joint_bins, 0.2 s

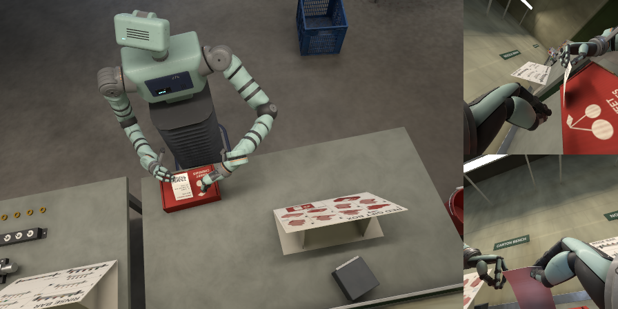R joints 1 11 -18 109 -16 21 62, 465 -81 948, 60 80 -2, 52 -37 77, 0, tips 12 31 103, 16 38 104, 3 40 103. L joints 50 40 -33 95 101 -59 -15, 542 48 941, 15 -40 -91, -32 85 -42, 0, tips 10 -38 101, 20 -38 104, 2 -42 106. Torso joints 234. Base. Camera 987 169 2096, -44 1 -90, 22 97 -9

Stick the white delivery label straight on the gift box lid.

125 129 126 128 130 123 131 0 128 128 128 128 128 128 128 128 128 128 128 128 128 128 128 128 0 128 128 128 128 128 128 128 129 128 128 128 128 128
